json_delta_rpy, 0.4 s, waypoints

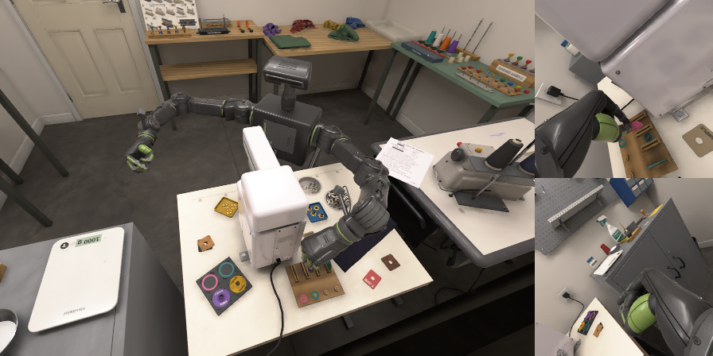R 584 -289 907, 35 92 -18, 94 -35 0, 0, tips 21 44 80, 17 48 125, 6 44 74, -10 40 66, -22 39 60. L 606 328 868, -1 0 -100, -68 74 1, 0, tips 15 -41 125, 16 -53 126, 7 -44 66, -10 -40 59, -21 -40 53. Base. Camera 941 327 1515, -62 -27 -73, -44 90 4

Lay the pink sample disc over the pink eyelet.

{"right": {"thumb": {"thumb_x": -0.5, "thumb_y": 0.0, "thumb_z": 0.3}, "index": {"index_x": 0.0, "index_y": -0.1, "index_z": 0.4}, "middle": {"middle_x": 0.1, "middle_y": -0.3, "middle_z": 0.8}, "ring": {"ring_x": 0.0, "ring_y": 0.0, "ring_z": -0.1}, "little": {"little_x": 0.0, "little_y": 0.0, "little_z": -0.1}}, "left": {"position": {"x": -22.8, "y": 17.7, "z": 60.7}, "rotation": {"roll": -1.2, "pitch": 1.0, "yaw": 0.0}, "thumb": {"thumb_x": 0.3, "thumb_y": -8.2, "thumb_z": -3.0}, "index": {"index_x": 1.0, "index_y": 7.8, "index_z": -2.8}, "middle": {"middle_x": 0.0, "middle_y": -1.0, "middle_z": -2.0}, "ring": {"ring_x": -1.0, "ring_y": -1.5, "ring_z": -1.5}, "little": {"little_x": 0.1, "little_y": -0.6, "little_z": -0.9}}, "base": {"forward": -0.2, "left": -0.1, "turn_left": 0.0}}
